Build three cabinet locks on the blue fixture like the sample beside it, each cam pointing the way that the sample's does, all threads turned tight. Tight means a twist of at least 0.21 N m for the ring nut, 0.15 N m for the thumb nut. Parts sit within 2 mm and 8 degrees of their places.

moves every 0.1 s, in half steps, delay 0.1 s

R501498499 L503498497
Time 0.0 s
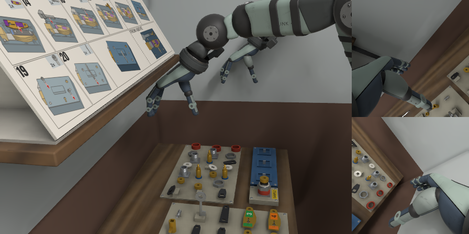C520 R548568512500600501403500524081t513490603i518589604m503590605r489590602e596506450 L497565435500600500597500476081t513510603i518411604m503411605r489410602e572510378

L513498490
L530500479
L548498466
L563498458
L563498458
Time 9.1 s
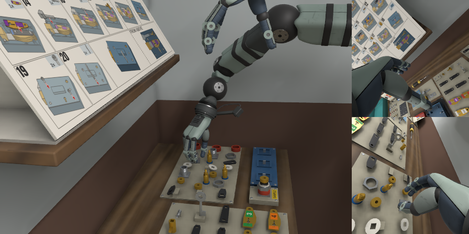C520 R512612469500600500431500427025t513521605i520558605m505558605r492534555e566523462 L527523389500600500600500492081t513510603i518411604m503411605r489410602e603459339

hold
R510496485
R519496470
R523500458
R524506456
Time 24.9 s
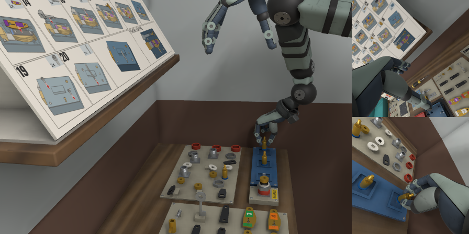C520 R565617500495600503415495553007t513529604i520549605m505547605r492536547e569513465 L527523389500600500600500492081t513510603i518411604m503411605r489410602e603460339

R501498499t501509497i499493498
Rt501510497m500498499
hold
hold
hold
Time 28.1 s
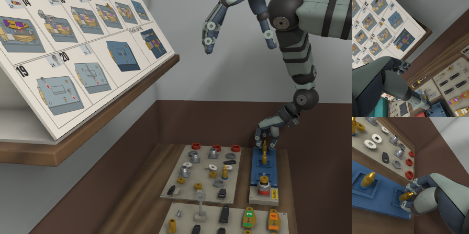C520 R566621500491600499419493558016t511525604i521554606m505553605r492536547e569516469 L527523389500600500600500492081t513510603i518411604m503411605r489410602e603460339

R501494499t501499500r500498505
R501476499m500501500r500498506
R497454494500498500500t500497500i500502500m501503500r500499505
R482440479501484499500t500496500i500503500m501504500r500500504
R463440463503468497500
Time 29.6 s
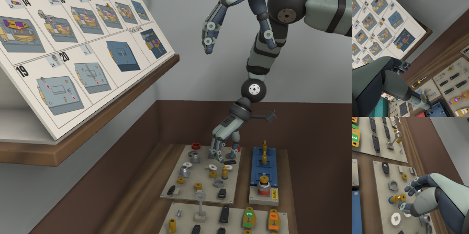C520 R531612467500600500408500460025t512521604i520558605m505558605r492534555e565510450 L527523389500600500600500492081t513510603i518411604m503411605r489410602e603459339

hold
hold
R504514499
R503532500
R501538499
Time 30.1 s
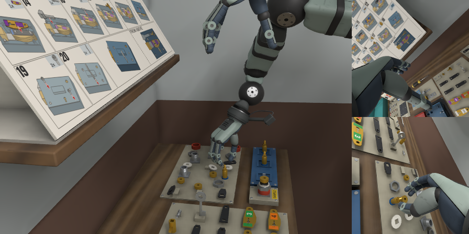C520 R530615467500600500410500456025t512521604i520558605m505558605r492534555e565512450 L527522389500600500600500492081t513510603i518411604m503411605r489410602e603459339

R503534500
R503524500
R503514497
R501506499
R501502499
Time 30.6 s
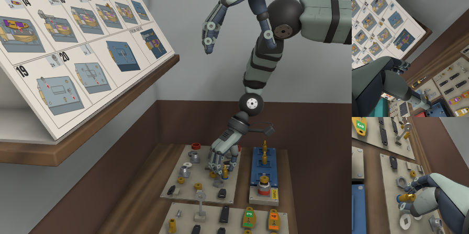C520 R530622467500600500410500456025t512521604i520558605m505558605r492534555e564519452 L527523389500600500600500492081t513510603i518411604m503411605r489410602e603459339

hold
Ri500499500m500499500
Rt500503500i500496500m500495500
hold
Ri500496500m500495500
Rt500503500i500496500m500495500
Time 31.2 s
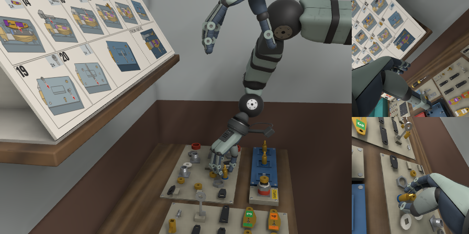C520 R530623467500600500410500456020t512523604i520555605m505554605r492534555e564519452 L527523389500600500600500492081t513510603i518411604m503411605r489410602e603459339

Ri500496500m500495500
Rt500503500i500496500m500495500
Rt500503501i500496500
Ri500496500
Rt501500500i499500500
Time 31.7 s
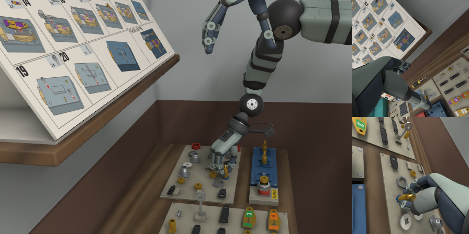C520 R530623467500600500410500456011t512526604i520550605m505548605r492534555e564519452 L527523389500600500600500492081t513510603i518411604m503411605r489410602e603459339

Rt501505498i499498499m500497499r500500499
Rt501511496i499496498m500495497r500500497
R501496499t501513496i499494498m499494497
R501488499
R506476497t500508498i499495499m500496499r500500498
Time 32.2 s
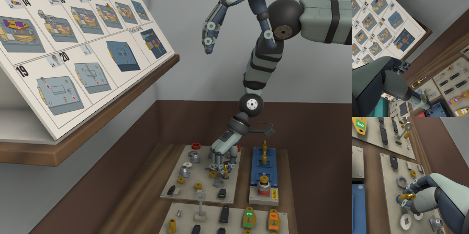C520 R530623467500600500410500456008t513528604i520549605m505546605r492534553e564519452 L527523389500600500600500492081t513510603i518411604m503411605r489410602e603459339

R520466492500504500500r500500498
R538458488500510500500i499494498m500497499r500500498
R564464482500512500500r500500498
R582476478500512500500e503478483
R589488477500512500500i499495498r500500498e501490493
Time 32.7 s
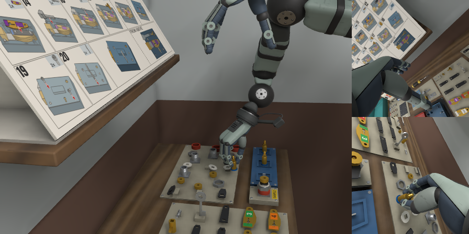C520 R538614465500600500408500461007t513528604i520549605m505546605r492534550e565511450 L527523389500600500600500492081t513510603i518411604m503411605r489410602e603459339

R584498479500512500500t500509497m500496498r500501498
R561510485499512499500t500510497
R538518490500510497500i499494498
R520512494r500501499
Rt500508497i499495498m500497498
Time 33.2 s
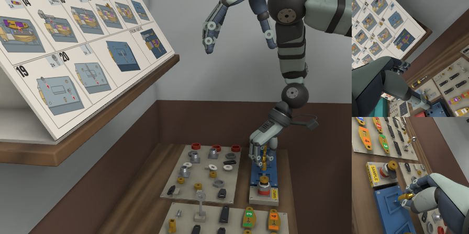C520 R556615461500600500404500472007t513528604i520549605m505546605r492535548e565511451 L527523389500600500600500492081t513510603i518411604m503411605r489410602e603460339

Rm500497499
hold
Rt500508498
R500500500499494504500
R500500500499490507500
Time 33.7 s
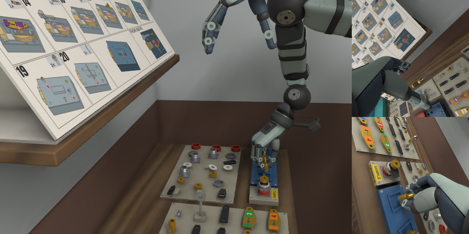C520 R557616461500600500404500472007t513528604i520549605m505546605r492536547e565512451 L527523389500600500600500492081t513510603i518411604m503411605r489410602e603460339

R499500501499488507500
R499500501500488506500e508504531
R500504500500492503500
R501508499e506502520
R503510497
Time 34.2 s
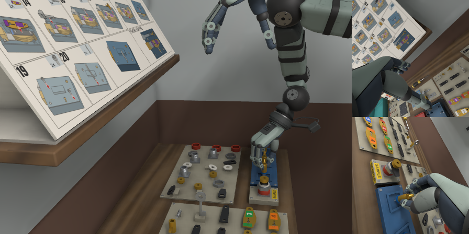C520 R556616461495600499407495464007t512528604i520549605m505546605r492536547e566513458 L527523389500600500600500492081t513510603i518411604m503411605r489410602e603460339

R501508499
R501508499
R503510497
R503510497
R501508499
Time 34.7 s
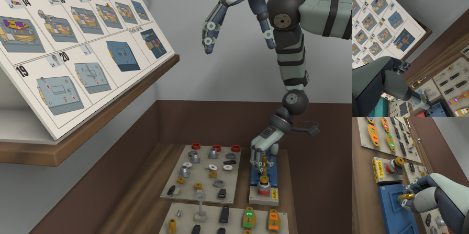C520 R556620461496600499407495463007t512528604i520549605m505546605r492536547e567515461 L527523389500600500600500492081t513510603i518411604m503411605r489410602e603459339

hold
Rt499509497
R501502499t499510496
Rt500512496i499494498m500496498
R501498499
Rt500512496
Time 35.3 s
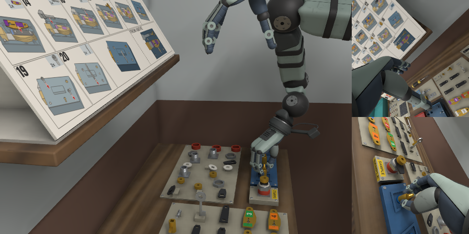C520 R556621461495600499407495463007t512528604i520549605m505545605r492536547e566516461 L527523389500600500600500492081t513510603i518411604m503411605r489410602e602459339

hold
hold
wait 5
Rt500505498i499497499m500498499
Rt500499500i500501500m500501500
hold
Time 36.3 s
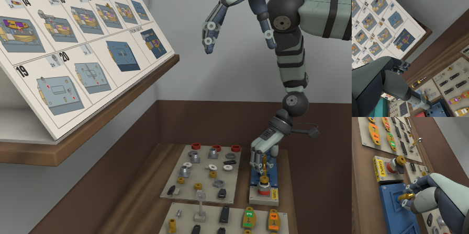C520 R556621461496600499407495463007t512528604i520549605m505546605r492536547e566516461 L527523389500600500600500492081t513510603i518411604m503411605r489410602e603459339

Ri500501500m500501500
Rt500499500i500501500m500501500
Ri500502500m500502500
Rt500497500i500503500m500504500
hold
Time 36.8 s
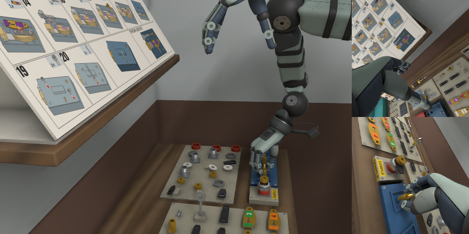C520 R556621461496600499407495463011t512526604i520551605m505547605r492536547e566516461 L527523389500600500600500492081t513510603i518411604m503411605r489410602e603459339

Rm500503500r500500501
Ri500501500m500505500r500499504
R503486497t500501500i500501500
R503470497i500501500r500499505
R499448501500504500500t501497500i500505500m500505500r500499504
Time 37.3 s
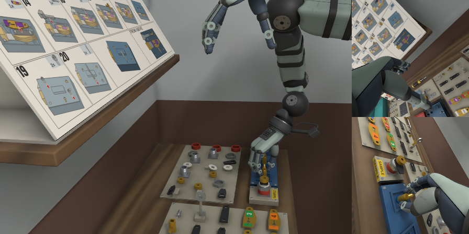C520 R556620461496600499407496463018t512523604i520554605m505554605r492535550e567515461 L527523389500600500600500492081t513510603i518411604m503411605r489410602e603459339

R493428510500508500500t501493500i500508500m500507500r500499504
R481432527500516500500
R466456548499526499500
R453476560499530499500
R449490568500532497500e496498482
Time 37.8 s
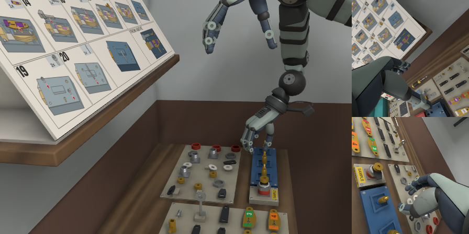C520 R551605467496600499403496475031t513518604i520562605m505561605r492534555e570501457 L527522389500600500600500492081t513510603i518411604m503411605r489410602e603459339

R450500566500534497500e493508484
R450504566501534499500e493514493
R451510565500532500500e492520500
R453516563500532500500
R454526562501534499500
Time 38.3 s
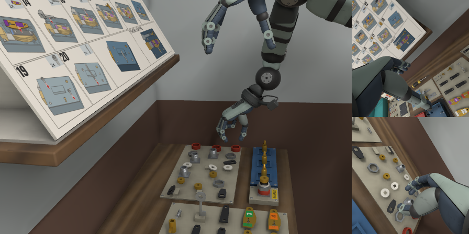C520 R537605486498600499400498505032t513517604i520562605m505561605r492534555e569502455 L527523389500600500600500492081t513510603i518411604m503411605r489410602e603459339

R457534559501534499500
R464538549501534499500
R473536535501534499500
R484524518500524500500
R497508506
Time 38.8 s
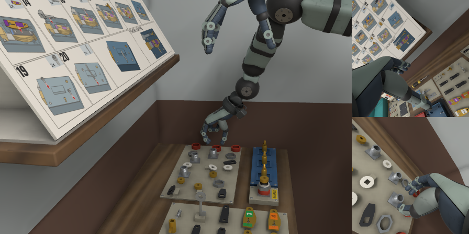C520 R526615500500600500407500536032t513517604i520562605m505561605r492534555e566512457 L527523389500600500600500492081t513510603i518411604m503411605r489410602e603459339

R503498500501502501500
hold
hold
R501510496
R501528496
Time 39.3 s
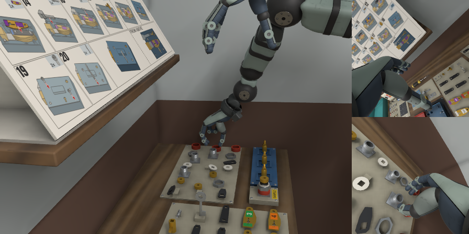C520 R525616501499600500408499540032t513517604i520562605m505561605r492534555e566513457 L527522389500600500600500492081t513510603i518411604m503411605r489410602e603459339

R503532497
R503524497
R503512497501500499500
hold
R500498497
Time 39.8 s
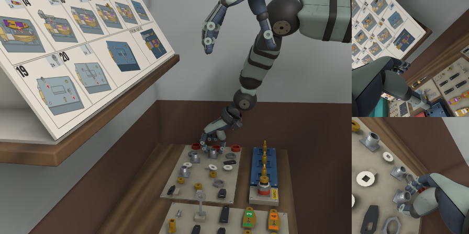C520 R525623501500600500408500540032t513517604i520562605m505561605r492534555e565518458 L527523389500600500600500492081t513510603i518411604m503411605r489410602e603459339

hold
Rt500503500i500497500m500497500
Rt500506500i500493500m500493500
Rt500510500i500490500m500490500
R503498497t500506500i500494500m500495500
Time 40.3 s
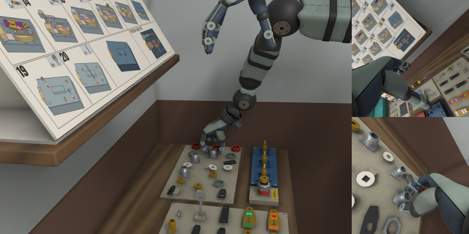C520 R525623501500600500408500540025t513521604i520558605m505557605r492534555e565518458 L527523389500600500600500492081t513510603i518411604m503411605r489410602e603459339

Rt500506499i499498499m500498499
Rt501514496i499494498m499495497r500500498
Rt502522491i498490496m499490495
Rt502521492i498489496r500500497
R501490499i498487496m500490496
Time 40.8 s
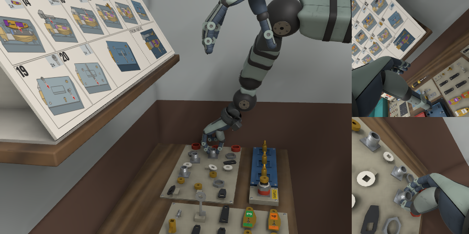C520 R525623501500600500408500540014t513527603i520555605m505553604r492534554e565518458 L527523389500600500600500492081t513510603i518411604m503411605r489410602e603459339

R501476499t501512496i499491498m500493498r500500498
R513454496r500500498
R533436496r500500498
R558432496r500500498
R582442495
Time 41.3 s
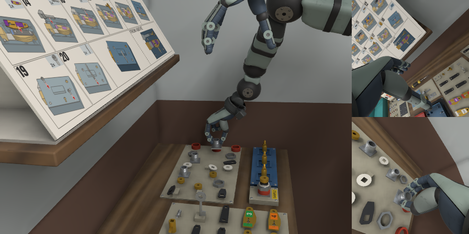C520 R529612501500600500408500540015t513527603i520554605m505553604r492534550e567510456 L527523389500600500600500492081t513510603i518411604m503411605r489410602e603459339

R600460494t501515495i499491497m500493497r500501498e517460509
R609476494t502517494i498490497m500492497e518474524
R610492495499498499500t502519493i498488496m500491496e519486543
R610504495t502521492m500490496r500501499
R583518496t502517494i499490497m500492497
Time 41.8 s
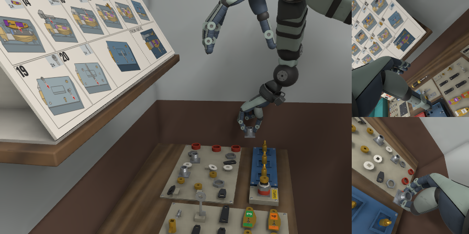C520 R557605500500600500408500540014t513527603i520554605m505552604r492535548e572500461 L527523389500600500600500492081t513510603i518411604m503411605r489410602e603459339

R545534497500500500500t501513496i499492498m500494498
R517532497r500501499
Ri498492497
Rm500493497
hold
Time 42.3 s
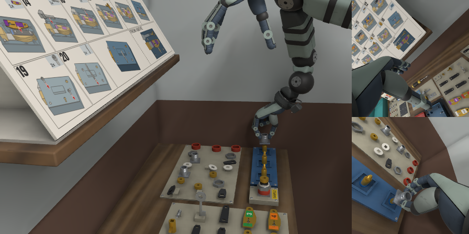C520 R566612500500600500408500540015t512526604i520554605m505553605r492536547e574505471 L526523389500600500600500492081t513510603i518411604m503411605r489410602e602459339

hold
R504498499t502515495
R501500499500502500500
R501502499501508499500
R503502497503512500500
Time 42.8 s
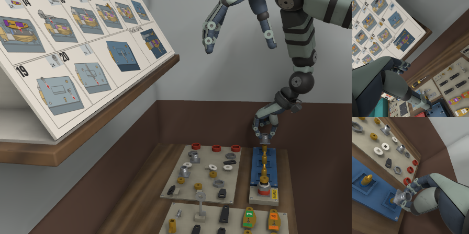C520 R566612500500600500409500541015t512526604i520554605m505552605r492536547e574505471 L527523389500600500600500492081t513510603i518411604m503411605r489410602e602459339

R503504497
R503508497
R504510499500502500500
R503510500
R501508499
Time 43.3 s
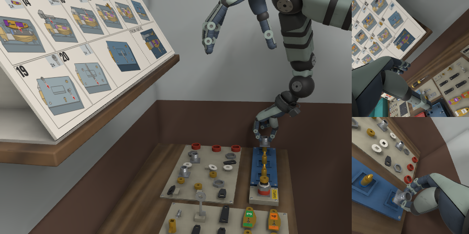C520 R566614500500600501411500546015t512526604i520554605m505552605r492536547e572506469 L527523389500600500600500492081t513510603i518411604m503411605r489410602e602459339

R501508499
R503508497
R503510497
R501510499
R501508499
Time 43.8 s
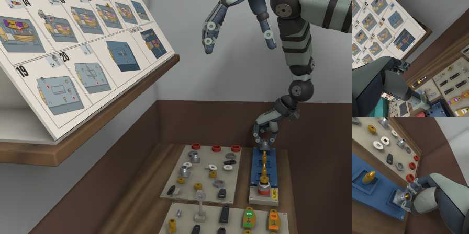C520 R566617500500600501411500546015t512526604i520554605m505552605r492536547e572509470 L527523389500600500600500492081t513510603i518411604m503411605r489410602e602459339

R501508499
R503510497
R503510497
R501508499
hold
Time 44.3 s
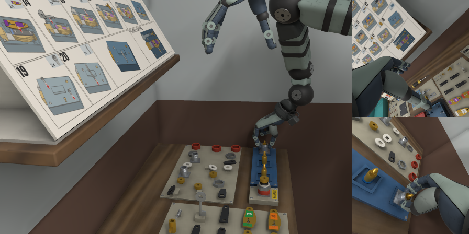C520 R566620500500600501411500546015t512526604i520553605m505552604r492536547e571512471 L527523389500600500600500492081t513510603i518411604m503411605r489410602e602459339

Rt504518494i499492498
Rt504520492i499491497m499492496
Rt504522491i498489497m499491496
hold
R500504497500504500500
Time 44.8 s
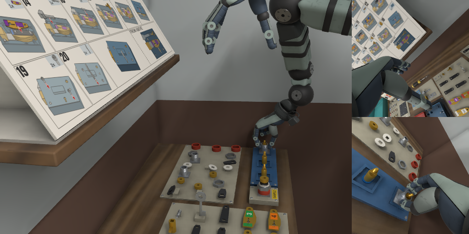C520 R566620500500600501411500546014t513526604i520553605m505552604r492536547e571512471 L527523389500600500600500492081t513510603i518411604m503411605r489410602e602459339

hold
R497504497500494500500
R497504497500484500500
R497504497500482500500
R497504497500488500500
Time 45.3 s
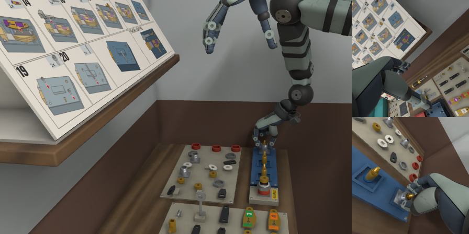C520 R566620500500600501409500541014t513526604i519553605m504551604r492536547e571513471 L527522389500600500600500492081t513510603i518411604m503411605r489410602e602459339

R499504499499506501500
R500504497499524501500
R500504497500516500500t502523491m500493497e489502477
R501504499500500500500
R503504500500496500500
